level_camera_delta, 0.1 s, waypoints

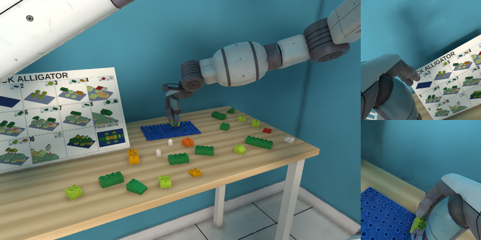R -22 421 1074, -2 100 7, -34 -7 94, 25, tips 22 36 153, 30 81 154, 6 81 154. L -412 66 672, 0 100 0, 53 0 -85, 119, tips 21 14 152, 30 -130 154, 6 -130 154. Base. Camera 1199, 0 37 93, 100 -1 0

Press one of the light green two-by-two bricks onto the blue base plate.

R501504500500500500486t503527491i499481494m500489496 L499501500500500499500 B500500500
